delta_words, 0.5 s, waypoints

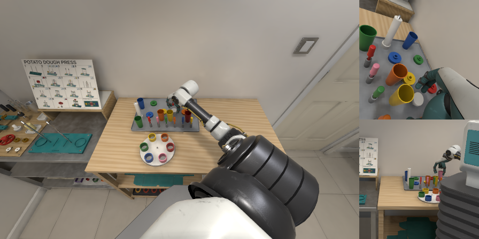R -37 594 590, 0 100 0, -67 0 74, 56, tips 15 12 124, 24 82 125, 6 83 125, -10 40 66, -21 39 60. Base. Head -44 50. Camera 710, 0 76 64, 100 0 0

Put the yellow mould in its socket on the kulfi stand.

R left 30 down 1 away 3 cw 6 open 1t500499500i500500500m500500500r500500499l500500499 B500500500
